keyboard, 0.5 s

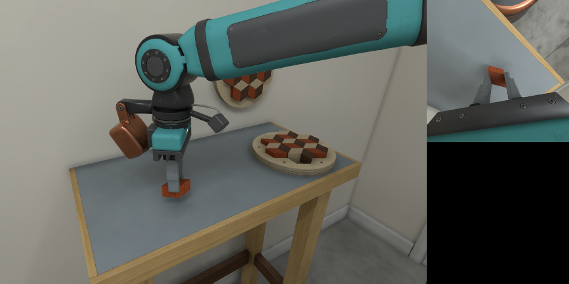R -67 283 409, 0 100 0, -8 0 -100, 29. Camera 342, 1 44 90, 100 -2 0

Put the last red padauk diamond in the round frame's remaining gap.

> d81 r10 w41 e15 x6
